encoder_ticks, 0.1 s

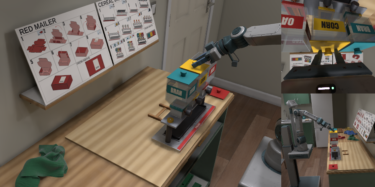R joints 45 -8 23 121 56 37 106, 526 -61 357, 72 21 -66, -28 96 1, 41. Torso joints 481. Base. Camera 52 1110 967, 46 -71 -54, -82 -56 4
2555,1958,2306,3429,2681,2472,3252,41,481,0,0,2048

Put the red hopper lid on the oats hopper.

2556,1954,2304,3429,2680,2476,3254,41,481,0,0,2048
